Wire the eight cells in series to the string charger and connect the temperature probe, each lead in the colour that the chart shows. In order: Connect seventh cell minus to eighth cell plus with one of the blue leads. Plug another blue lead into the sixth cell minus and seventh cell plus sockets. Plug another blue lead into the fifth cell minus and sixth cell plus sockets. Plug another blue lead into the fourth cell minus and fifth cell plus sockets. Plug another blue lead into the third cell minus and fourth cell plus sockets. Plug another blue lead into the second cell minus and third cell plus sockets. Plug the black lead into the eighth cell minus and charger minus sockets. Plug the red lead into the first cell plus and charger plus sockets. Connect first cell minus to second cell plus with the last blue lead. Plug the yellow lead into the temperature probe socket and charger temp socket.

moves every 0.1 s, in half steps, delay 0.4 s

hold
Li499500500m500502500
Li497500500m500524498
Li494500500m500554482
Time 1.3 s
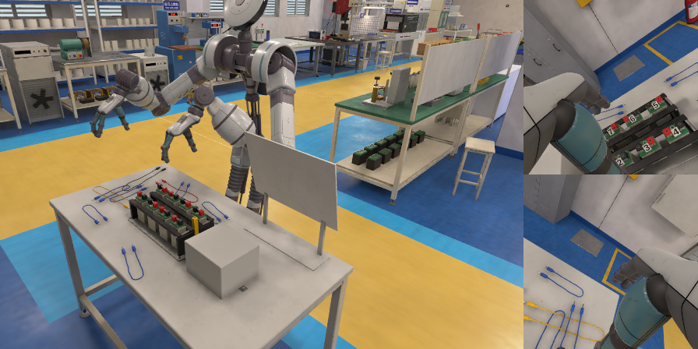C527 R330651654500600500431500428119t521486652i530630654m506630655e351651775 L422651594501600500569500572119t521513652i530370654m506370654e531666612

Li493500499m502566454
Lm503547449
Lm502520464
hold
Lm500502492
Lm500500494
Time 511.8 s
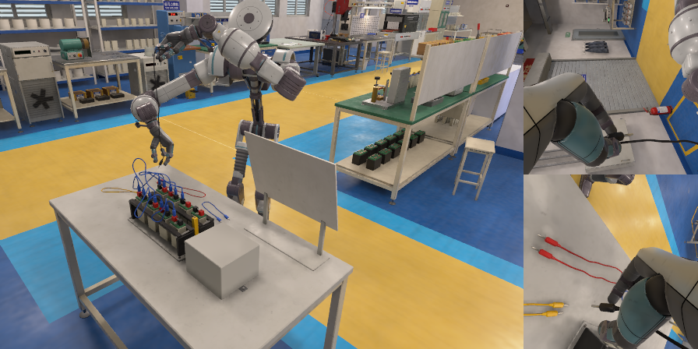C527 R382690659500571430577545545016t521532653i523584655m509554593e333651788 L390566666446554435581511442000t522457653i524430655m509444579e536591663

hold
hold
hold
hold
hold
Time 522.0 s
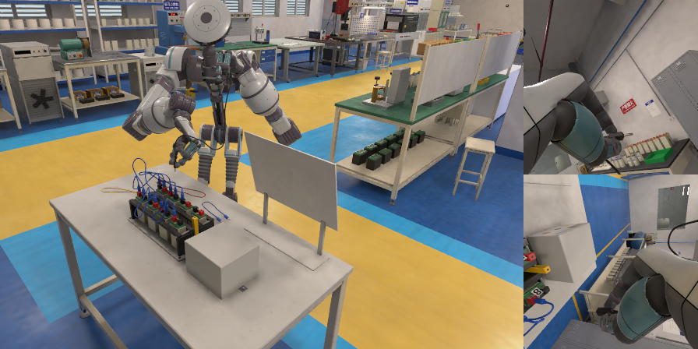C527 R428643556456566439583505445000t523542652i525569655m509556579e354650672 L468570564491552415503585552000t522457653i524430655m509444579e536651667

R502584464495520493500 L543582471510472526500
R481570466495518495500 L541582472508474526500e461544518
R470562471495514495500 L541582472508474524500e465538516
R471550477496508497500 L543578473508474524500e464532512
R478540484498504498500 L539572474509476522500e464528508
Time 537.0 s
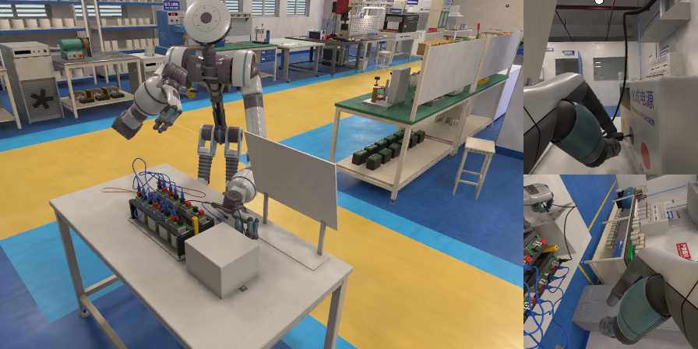C527 R404623592448574458561498420008t521538653i523579655m509554593e339651677 L494721533506563422433560543000t521457653i524430655m509444579e504697697

L496500497500502500500t503480494i504521492m500500501
L495502493500504500500t504471489i505529487
L491504490500506502500i505530486
L486504489t504472489m500500499
L480504489i504531486
L478504488
L478504488
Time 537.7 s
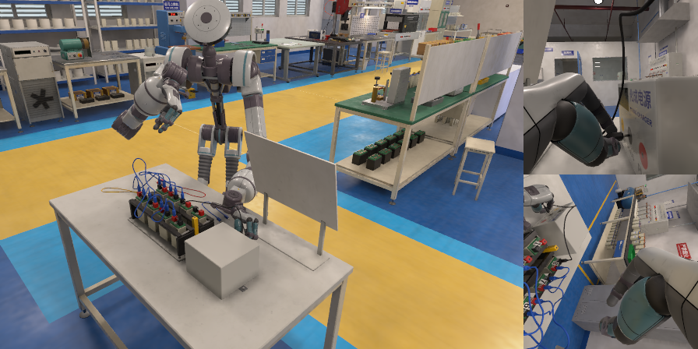C527 R404623592448574458561498420008t521538653i523579655m509554593e339651677 L494721533506563422434561544000t521456653i525430655m509444579e504697697

L480506489
Lt509474490
hold
hold
hold
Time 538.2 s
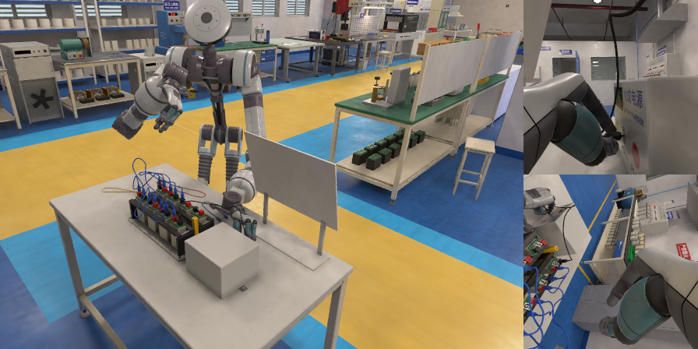C527 R405622592448574458561498420008t521538653i523579655m509554593e339651677 L492721531504563422434560545000t517453652i524428656m509444579e502696695

L496504499
L502502502t507481493i504525490
Lt502493498i501509497
L500502500t499500500i500499500
hold
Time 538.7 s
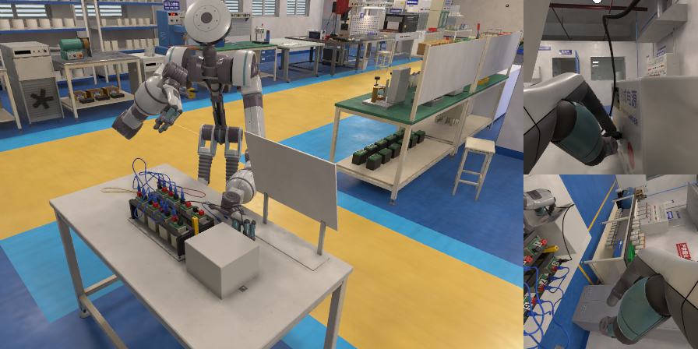C527 R405623592448574458561498420008t521538653i523579655m509554593e339651677 L491721530504562422434560545000t518453652i524428656m509444579e502696694

Lt500501500
Lt500501500i500501500
Lt501503499i500498499
L500500500t501508500i499494499m500501503
Lt502508501i499494498m500500505
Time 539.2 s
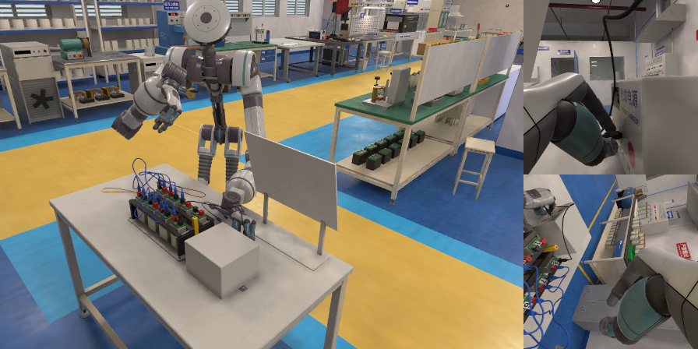C527 R404623592448574458560498420008t521538653i523579655m509554593e339651677 L491722530503563422434560545000t517455652i524425656m509444579e502696695

Lt503505501i500497499m500501510
Li500501500
L499496504m500499505e510498502
L499490508m500500503e513502506
L498478514m500500503e512506512
L495470519t501500501e509510518
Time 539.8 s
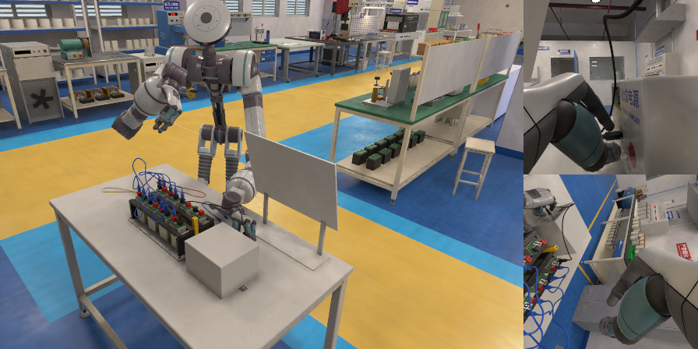C527 R404623592448574458561498420008t521538653i523579655m509554593e339651677 L491722530504563422434560545009t520462653i523419654m509446586e502696695

L494462523m500500502e511510522
L493462529
L485454542
L478448557
L470444572500502498500
